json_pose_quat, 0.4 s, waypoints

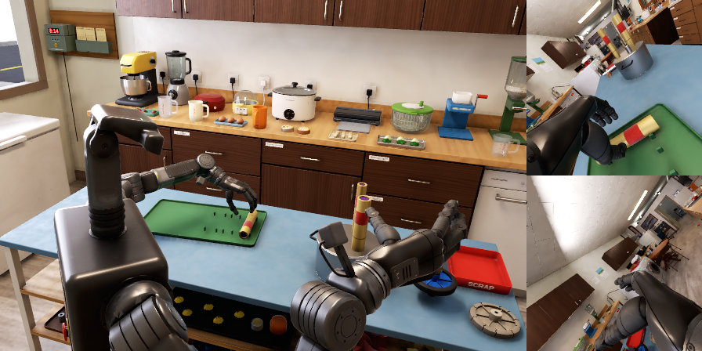R 397 -366 524, 67 73 12, 70 -68 23, 96, tips 15 -12 123, 21 106 124, 4 106 125, -13 107 122, -28 104 102. L 532 490 81, 21 -23 -95, -72 62 -31, 45, tips 15 -17 124, 21 -77 125, 4 -77 125, -12 -78 122, -28 -79 110. Base. Camera -71 -755 821, 44 81 -40, 88 -47 3
{"right": {"position": [0.397, -0.366, 0.524], "rotation": [0.219, -0.574, -0.334, -0.715], "gripper": 0.096, "thumb": [0.015, -0.012, 0.123], "index": [0.021, 0.106, 0.124], "middle": [0.004, 0.106, 0.125], "ring": [-0.013, 0.107, 0.122], "little": [-0.028, 0.104, 0.102]}, "left": {"position": [0.532, 0.490, 0.081], "rotation": [0.050, -0.412, 0.897, -0.151], "gripper": 0.045, "thumb": [0.015, -0.017, 0.124], "index": [0.021, -0.077, 0.125], "middle": [0.004, -0.077, 0.125], "ring": [-0.012, -0.078, 0.122], "little": [-0.028, -0.079, 0.110]}, "base": [0.000, 0.000, 0.000]}

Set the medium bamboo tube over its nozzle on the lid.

{"right": {"position": [0.397, -0.367, 0.524]}, "left": {"position": [0.530, 0.494, 0.080], "rotation": [0.039, -0.419, 0.894, -0.151], "thumb": [0.015, -0.016, 0.125]}}
